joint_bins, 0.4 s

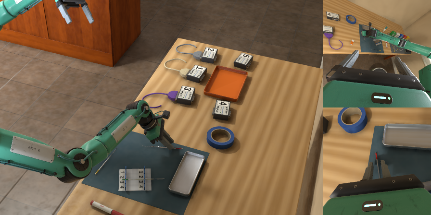R joints 49 17 -48 56 8 -73 -109, 815 -289 27, 47 -39 -79, -64 -77 -1, 24. L joints 68 32 -37 82 -75 88 -17, 674 128 433, 0 -82 -57, -89 -26 38, 110. Torso joints 758. Camera 18 -1326 1312, 45 62 -64, 82 -57 2

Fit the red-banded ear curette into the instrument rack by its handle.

127 128 127 126 129 133 125 55 128 128 128 128 128 128 128 255 128
